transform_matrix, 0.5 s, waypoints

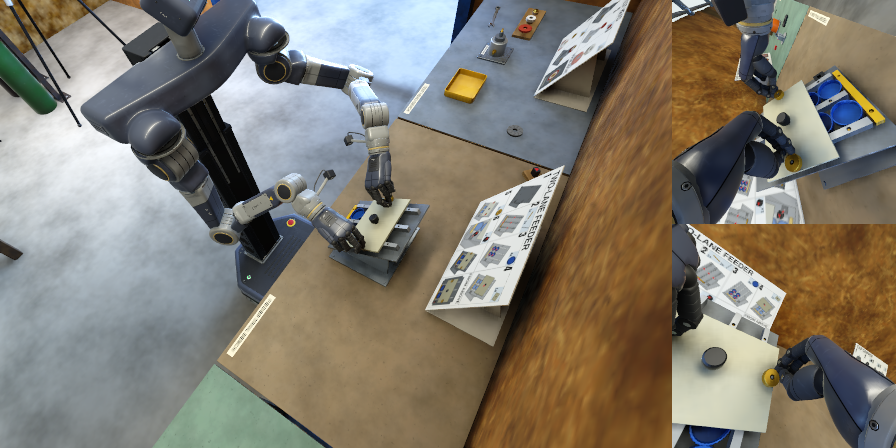R 542 -102 145, 51 -1 -86, 84 -22 50, 0, tips 16 55 117, 25 56 125, 5 50 121, -10 43 56, -22 42 51. L 542 70 149, 51 -3 -86, -11 99 -10, 0, tips 7 -53 117, 24 -49 124, 6 -56 127, -10 -43 56, -22 -41 51. Base. Camera 811 -484 1008, -35 41 -84, 84 53 -10
right matrix: 0.198 0.839 0.508 0.542 0.975 -0.224 -0.009 -0.102 0.106 0.497 -0.861 0.145; gripper: 0.000; thumb: 0.016 0.055 0.117; index: 0.025 0.056 0.125; middle: 0.005 0.050 0.121; ring: -0.010 0.043 0.056; little: -0.022 0.042 0.051
left matrix: -0.852 -0.110 0.513 0.542 -0.144 0.989 -0.028 0.070 -0.504 -0.098 -0.858 0.149; gripper: 0.000; thumb: 0.007 -0.053 0.117; index: 0.024 -0.049 0.124; middle: 0.006 -0.056 0.127; ring: -0.010 -0.043 0.056; little: -0.022 -0.041 0.051
base: 0.000 0.000 0.000

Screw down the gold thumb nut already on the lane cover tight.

right matrix: 0.185 0.847 0.498 0.540 0.978 -0.209 -0.008 -0.099 0.098 0.489 -0.867 0.143; thumb: 0.017 0.066 0.108; index: 0.022 0.041 0.119; middle: 0.004 0.043 0.118; ring: -0.010 0.042 0.056; little: -0.021 0.041 0.051
left matrix: -0.852 -0.125 0.508 0.541 -0.151 0.989 -0.009 0.075 -0.501 -0.085 -0.861 0.149; gripper: 0.001; thumb: 0.018 -0.068 0.107; index: 0.020 -0.037 0.118; middle: 0.004 -0.038 0.118; ring: -0.011 -0.043 0.056; little: -0.021 -0.041 0.051
base: 0.000 0.000 0.001
